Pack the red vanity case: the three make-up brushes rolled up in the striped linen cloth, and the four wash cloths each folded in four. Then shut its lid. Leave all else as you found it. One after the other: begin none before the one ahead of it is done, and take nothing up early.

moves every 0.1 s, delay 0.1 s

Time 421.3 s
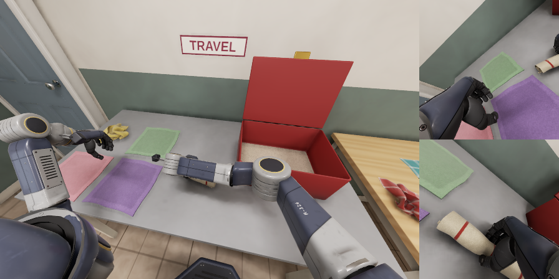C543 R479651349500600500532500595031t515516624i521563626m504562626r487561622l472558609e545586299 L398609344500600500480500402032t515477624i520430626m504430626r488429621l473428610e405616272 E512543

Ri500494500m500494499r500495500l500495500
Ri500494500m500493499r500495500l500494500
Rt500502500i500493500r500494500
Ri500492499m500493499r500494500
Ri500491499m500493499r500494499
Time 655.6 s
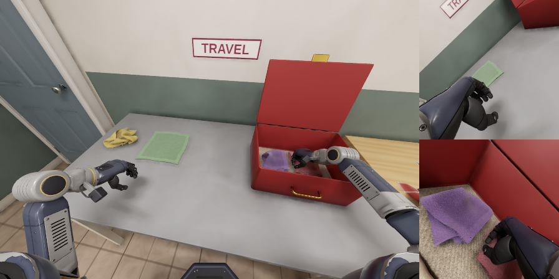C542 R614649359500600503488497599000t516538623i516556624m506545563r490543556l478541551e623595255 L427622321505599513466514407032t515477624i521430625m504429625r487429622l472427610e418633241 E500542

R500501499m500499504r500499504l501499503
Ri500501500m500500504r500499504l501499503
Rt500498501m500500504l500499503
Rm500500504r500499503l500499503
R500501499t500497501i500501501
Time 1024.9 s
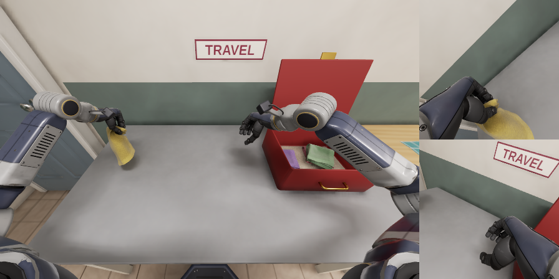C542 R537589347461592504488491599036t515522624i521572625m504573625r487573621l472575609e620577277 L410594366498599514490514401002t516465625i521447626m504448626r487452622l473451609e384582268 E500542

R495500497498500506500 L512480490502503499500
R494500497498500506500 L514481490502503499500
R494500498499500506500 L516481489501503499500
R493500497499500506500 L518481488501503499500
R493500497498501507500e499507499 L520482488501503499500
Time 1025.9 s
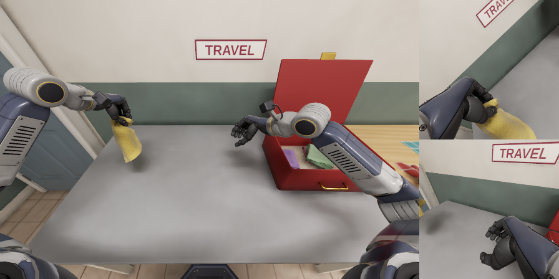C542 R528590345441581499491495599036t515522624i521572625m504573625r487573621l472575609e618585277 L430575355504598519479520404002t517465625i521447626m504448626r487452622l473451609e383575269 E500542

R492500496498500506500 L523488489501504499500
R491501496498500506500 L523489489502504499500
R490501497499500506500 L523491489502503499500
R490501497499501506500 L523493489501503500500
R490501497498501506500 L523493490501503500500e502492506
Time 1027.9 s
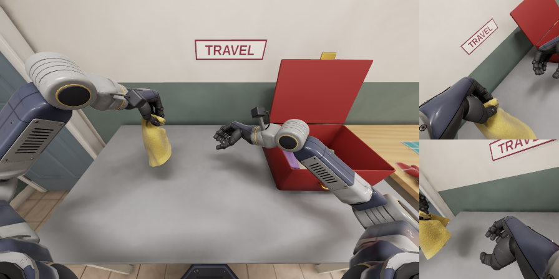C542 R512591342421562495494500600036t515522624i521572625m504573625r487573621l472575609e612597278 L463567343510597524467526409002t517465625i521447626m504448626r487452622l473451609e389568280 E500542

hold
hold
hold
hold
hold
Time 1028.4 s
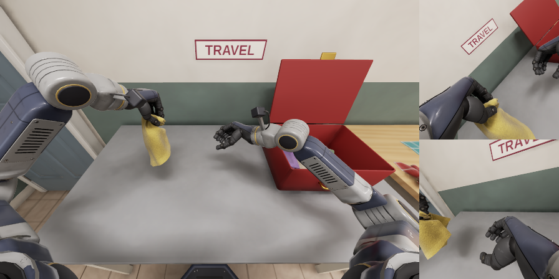C542 R512591342421562495494500600036t515522624i521572625m504573625r487573621l472575609e612597278 L463567343510597524467526409002t517465625i521447626m504448626r487452622l473451609e389568280 E500542

hold
hold
hold
hold
hold
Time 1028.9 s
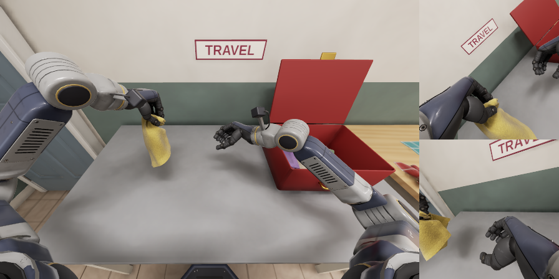C542 R512591342421562495494500600036t515522624i521572625m504573625r487573621l472575609e612597278 L463567343510597524467526409002t517465625i521447626m504448626r487452622l473451609e389568280 E500542

hold
hold
hold
hold
hold
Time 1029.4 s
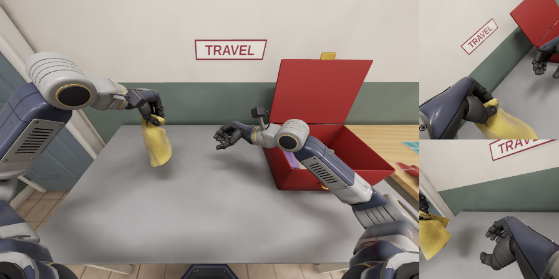C542 R512591342421562495494500600036t515522624i521572625m504573625r487573621l472575609e612597278 L463567343510597524467526409002t517465625i521447626m504448626r487452622l473451609e389568280 E500542

hold
hold
hold
hold
hold
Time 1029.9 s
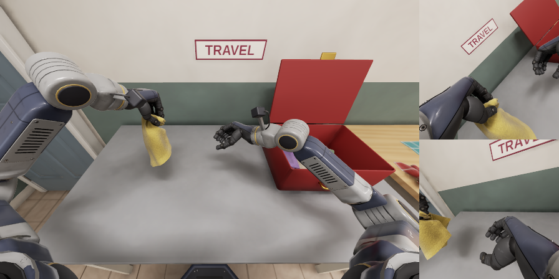C542 R512591342421562495494500600036t515522624i521572625m504573625r487573621l472575609e612597278 L463567343510597524467526409002t517465625i521447626m504448626r487452622l473451609e389568280 E500542

hold
hold
hold
hold
hold
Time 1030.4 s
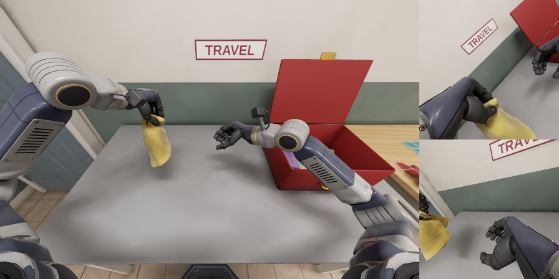C542 R512591342421562495494500600036t515522624i521572625m504573625r487573621l472575609e612597278 L463567343510597524467526409002t517465625i521447626m504448626r487452622l473451609e389568280 E500542

hold
hold
hold
hold
hold
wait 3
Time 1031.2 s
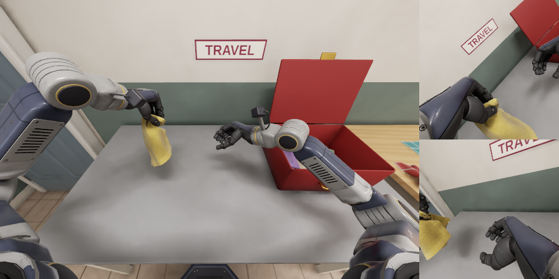C542 R512591342421562495494500600036t515522624i521572625m504573625r487573621l472575609e612597278 L463567343510597524467526409002t517465625i521447626m504448626r487452622l473451609e389568280 E500542

hold
hold
hold
hold
hold
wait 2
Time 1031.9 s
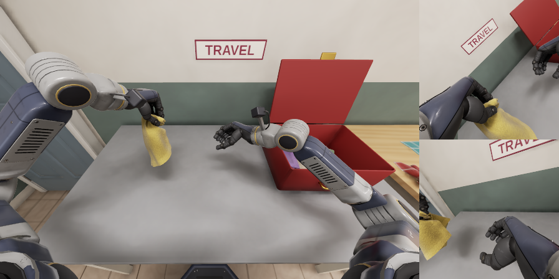C542 R512591342421562495494500600036t515522624i521572625m504573625r487573621l472575609e612597278 L463567343510597524467526409002t517465625i521447626m504448626r487452622l473451609e389568280 E500542

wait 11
R499499499 L500500498501503501500
R498499499 L501499498501506501500
R497499498500500501500 L501499499500508500500e499503498
R497499498 L502499499500510500500
R497499498501500501500 L502500498500511500500
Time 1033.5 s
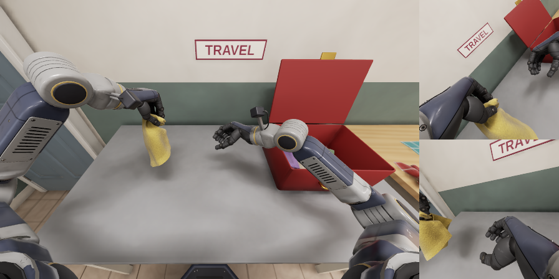C542 R511591342421561495494501600036t515522624i521572625m504573625r487573621l472575609e611597279 L463567343512597523456526414002t517464625i521447626m504448626r487452622l473451609e388569280 E500542

R497499499501500501500 L502499498500512499500
R497499499500500501500 L501499499500512500500
R498499498500500501500 L501500499500511500500
R498499498500500501500 L502500498500511500500
R497499498500500501500 L502499498500511500500
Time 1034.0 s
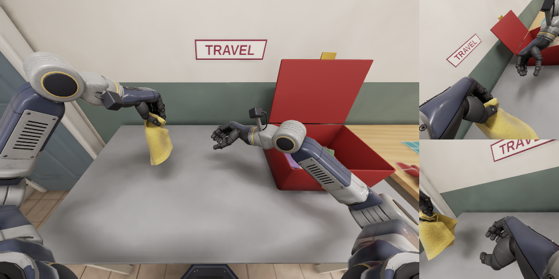C542 R510590341420560495494500600036t515522624i521572625m504573625r487573621l472575609e611598279 L464567342517597519438526426002t518464625i521447626m504449625r487453622l473451609e389575281 E500542

R497498498500500501500 L502499499500511500500
R497498498500499501500 L501499499500511500500
R497499499500499501500 L501499498500512500500
R497499499500500501500 L502499498500512500500
R497499498 L502499499501511500500
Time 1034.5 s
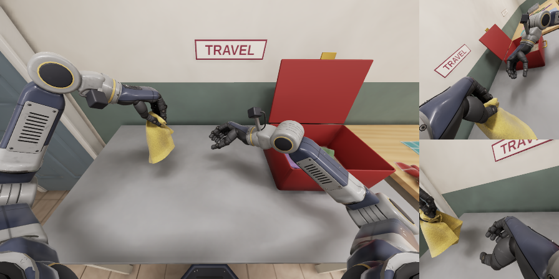C542 R508590341419558494493500600036t515522624i521572625m504573625r487573621l472575609e610598280 L465567342521597515424526441001t518464625i521447626m504449625r487453622l473451609e392577283 E500542

R497498498500500502500 L502500499500511501500e504499506
R497498498 L502500499500511501500m501511495
R498499498 L502499499500511500500
R497499498500500501500 L501499498500511500500
R497499498 L502499498500511500500
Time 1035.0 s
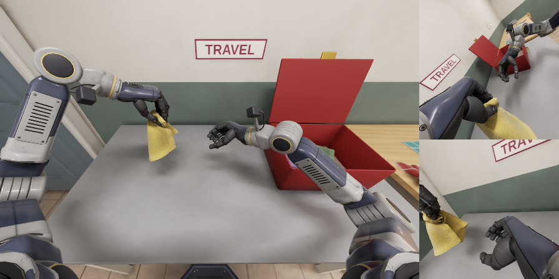C542 R506589341417556494493500600036t515522624i521572625m504573625r487573621l472575609e609599280 L466567342523597511413525458001t519464625i521447626m504450625r487453621l473451609e394578286 E500542

R497499498500500501500 L502499499500511500500
R497498498 L502499499500512500500
R497499499500500501500 L502500499500512500500
R497499499 L502500498500511500500
R497499498500500501500 L501499498500511500500e506495507
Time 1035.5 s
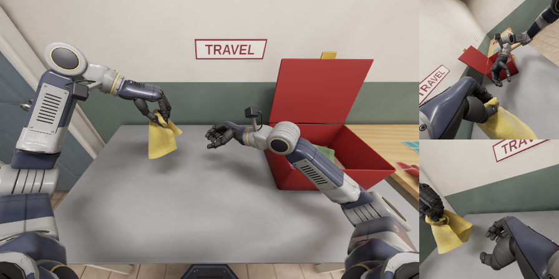C542 R504589341417555494493500600036t515522624i521572625m504573625r487573621l472575609e608599281 L467567341525597505406526478001t519464625i521446626m504450625r487453621l473451609e398578291 E500542

R497498498501500501500 L502499499501511500500
R498499498501500501500 L502499499501511501500
R498499498500500501500 L502499498500511501500
R498499499 L502499499500509500500
R498499499500500501500 L501500499500506500500
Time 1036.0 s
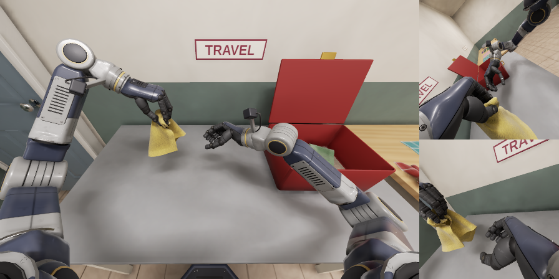C542 R502589340416553494493500600036t515522624i521572625m504573625r487573621l472575609e607600281 L468567341526597501403526498001t520464625i521446626m504450625r487453621l473451609e402576295 E500542

hold
hold
R500499498
hold
L501499499
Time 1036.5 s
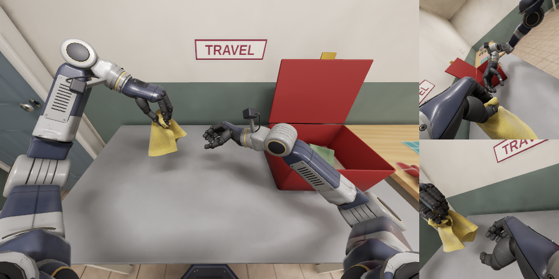C542 R502588340415553494493499600036t515522624i521572625m504573625r487573621l472575609e607601281 L468567341525597500403525500001t520464625i521446626m504450625r487453621l473451609e403576295 E500542

hold
hold
hold
hold
hold
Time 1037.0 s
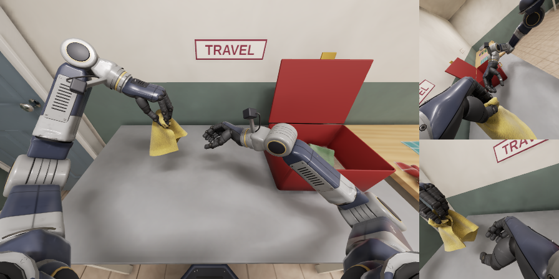C542 R502588340415553494493499600036t515522624i521572625m504573625r487573621l472575609e607601281 L468567341525597500403525500001t520464625i521446626m504450625r487453621l473451609e403576295 E500542

hold
hold
hold
hold
hold
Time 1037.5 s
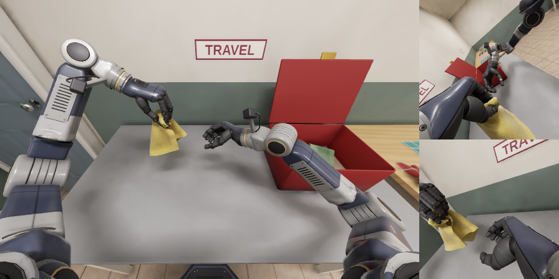C542 R502588340415553494493499600036t515522624i521572625m504573625r487573621l472575609e607601281 L468567341525597500403525500001t520464625i521446626m504450625r487453621l473451609e403576295 E500542

hold
hold
hold
hold
hold
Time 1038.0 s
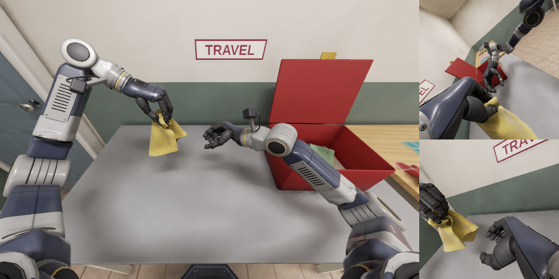C542 R502588340415553494493499600036t515522624i521572625m504573625r487573621l472575609e607601281 L468567341525597500403525500001t520464625i521446626m504450625r487453621l473451609e403576295 E500542

hold
hold
hold
hold
hold
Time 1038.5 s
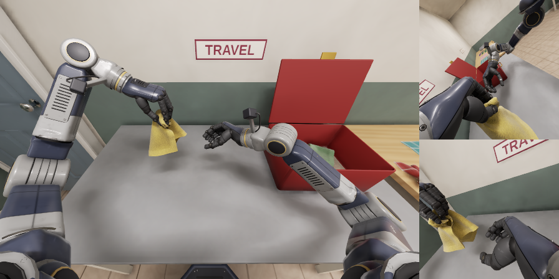C542 R502588340415553494493499600036t515522624i521572625m504573625r487573621l472575609e607601281 L468567341525597500403525500001t520464625i521446626m504450625r487453621l473451609e403576295 E500542

hold
hold
hold
hold
hold
hold
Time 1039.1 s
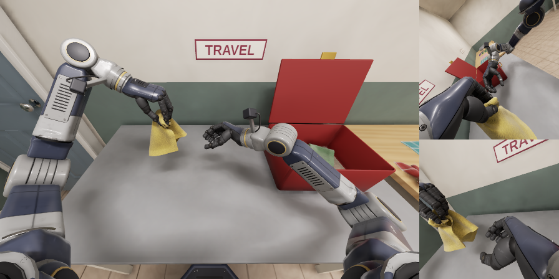C542 R502588340415553494493499600036t515522624i521572625m504573625r487573621l472575609e607601281 L468567341525597500403525500001t520464625i521446626m504450625r487453621l473451609e403576295 E500542

R497500500500498502500
R492500502499496503500
R488500504499494505500
R485500504499492506500e492502507
R484501503498492506500
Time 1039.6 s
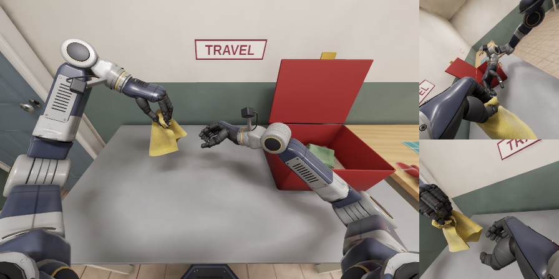C542 R497588342413547486484500599036t515522624i521572625m504573625r487573621l472575609e604602284 L468567341525597500403525500001t520464625i521446626m504450625r487453621l473451609e403576295 E500542

R484501502498492506500
R484500501499492507500
R484500501499492507500
R484501500498492506500
R484502500499492506500
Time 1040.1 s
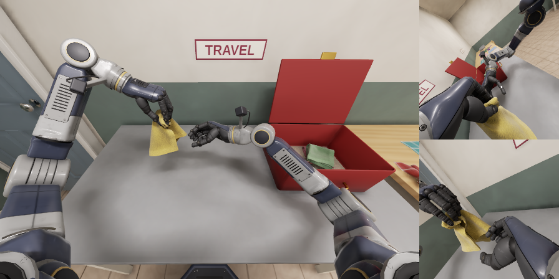C542 R488589342411535470468501595036t515522624i521572625m504573625r487573621l472575609e596606287 L468567341525597500403525500001t520464625i521446626m504450625r487453621l473451609e403576295 E500542

R484502499499494505500
R484502497
R484503495500499501500e493498506
R483504493e494499505
R484506492
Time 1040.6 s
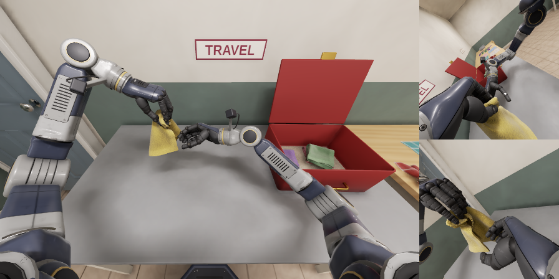C542 R478591341412531464462500593036t515522624i521572625m504573625r487573621l472575609e590608290 L468567341525597500403525500001t520464625i521446626m504450625r487453621l473451609e403576295 E500542

R484507490
R488505491
R492503493
R496501496
hold
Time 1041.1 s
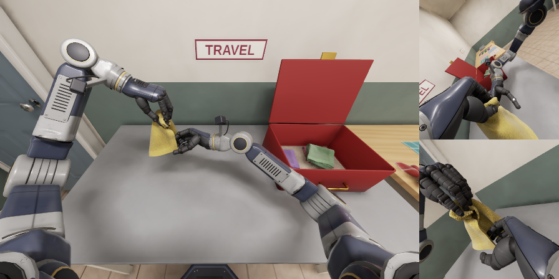C542 R472593337412531464462500593036t515522624i521572625m504573625r487573621l472575609e588609291 L468567341525597500403525500001t520464625i521446626m504450625r487453621l473451609e403576295 E500542

hold
hold
hold
hold
hold
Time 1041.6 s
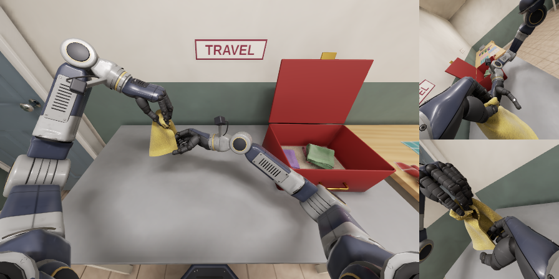C542 R472593337412531464462500593036t515522624i521572625m504573625r487573621l472575609e588609291 L468567341525597500403525500001t520464625i521446626m504450625r487453621l473451609e403576295 E500542

Rt500502500i500499500l500499500
Rt500506500i500495500m500496500r500495500l500495500
R500500499
R500500499500501500500t500505500i500495500m500496500l500495500
Rt500505500i500494500m500496500r500496500l500495500
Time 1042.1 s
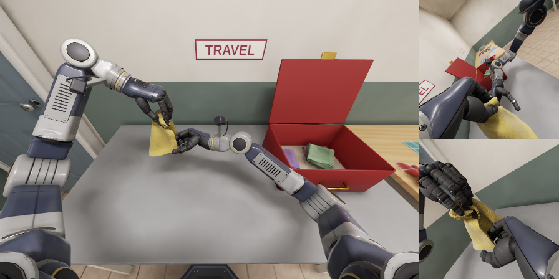C542 R472593338412531465463500593026t515527624i521567625m504569625r487568621l472570609e588609291 L468567341525597500403525500001t520464625i521446626m504450625r487453621l473451609e403576295 E500542

Rt500504500i500495500m500496500r500496500l500495500
Rt500504500i500494500m500496500r500496500l500495500
Rt500504500i500494500m500496500r500496500l500495500
Rt500504500i500494500m500496500r500496500l500495500
Rt500505500i500494500m500496500r500496500l500495500
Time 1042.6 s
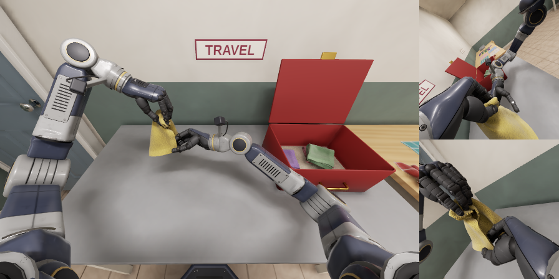C542 R472593338411531465463500593013t515533625i521559626m504563625r487562621l472562609e588609291 L468567341525597500403525500001t520464625i521446626m504450625r487453621l473451609e403576295 E500542

Rt500505500i500494500m500495500r500495500l500495500
Rt500505500i500494500m500496500r500495500l500495500
Rt500505500i500493499m500495500r500495500l500495500
Rt500505499i500493498m500495500r500495500l501495500
Rt500507499m500495500r500495500l501495500
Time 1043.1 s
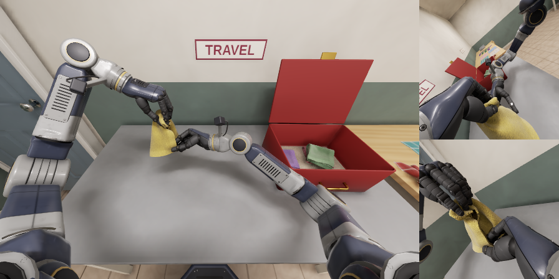C542 R472593338411531465463500593002t515537625i521553626m504556625r487555621l472554609e588609291 L468567341525597500403525500001t520464625i521446626m504450625r487453621l473451609e403576295 E500542

Rt500505499i500497499m500495500r500495500l500495500
Rt500503499m500495500r500495500l500496500
Rm500494499r500495500
Rm500493499
Rt501512497i499494498m500497498
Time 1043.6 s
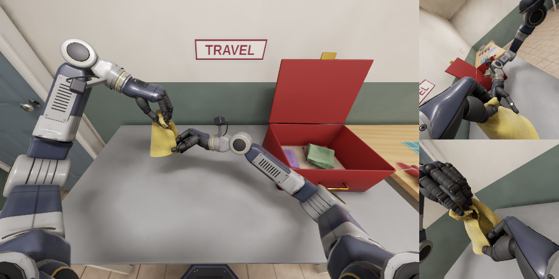C542 R472593338411531465463500593001t515536625i522553626m504551626r487548622l472549609e588609291 L468567341525597500403525500001t520464625i521446626m504450625r487453621l473451609e403576295 E500542

Rt502525491i498487495m500495497
Rt504537483i498481491m501492494
Rt505538480i498479490m501490494
Ri499478490
Rm500489494
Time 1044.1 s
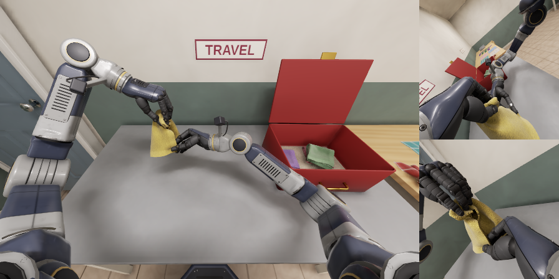C542 R472593338411531465463500593000t516540625i521552626m505552626r487547622l472549609e588609291 L468567341525597500403525500001t520464625i521446626m504450625r487453621l473451609e403576295 E500542

hold
Rt504537481
hold
hold
Rm502491495
